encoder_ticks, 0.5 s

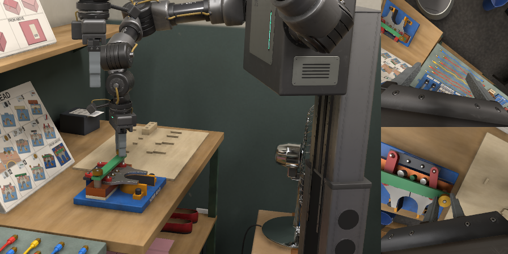R joints 82 24 -109 96 -69 -9 -29, 496 -181 100, 0 0 -100, 18 -98 0, 27. L joints 128 25 -127 88 -72 35 147, 572 272 421, 0 0 -100, 0 100 0, 110. Torso joints 866. Base. Camera 580 1497 665, -17 -95 -28, -99 16 3
2986,2317,807,3142,1267,1943,1723,27,3506,2333,597,3051,1228,2443,3722,110,866,0,0,2048

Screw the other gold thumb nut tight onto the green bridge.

2960,2325,856,3141,1227,1924,2455,0,3508,2334,598,3052,1227,2444,3722,110,865,0,0,2048
